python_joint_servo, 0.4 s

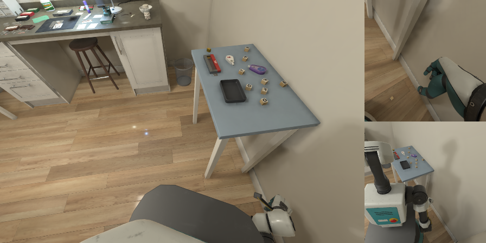R joints -18 10 87 -24 -37 57, 301 -350 527, 0 0 -100, 82 -57 0, 22, tips 15 21 124, 15 72 126, 6 43 74, -10 40 66, -21 39 60. Torso joints 274. Base. Head 18 50. Camera 107 20 1362, 54 20 -82, 31 -95 -3
arm.servo_j([-0.315, 0.182, 1.525, -0.418, -0.650, 1.001])
arm.gripper.move(0.022)
arm.move_thumb(0.015, 0.021, 0.124)
arm.move_index(0.015, 0.072, 0.126)
arm.move_middle(0.006, 0.043, 0.074)
arm.move_ring(-0.010, 0.040, 0.066)
arm.move_little(-0.021, 0.039, 0.060)
torso.move(0.274)
base.move(0.000, 0.000, 0.000)
head.move(0.315, 0.867)

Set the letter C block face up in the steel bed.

arm.servo_j([-0.311, 0.187, 1.553, -0.416, -0.659, 1.004])
arm.move_thumb(0.015, 0.020, 0.124)
arm.move_little(-0.021, 0.039, 0.059)
torso.move(0.242)
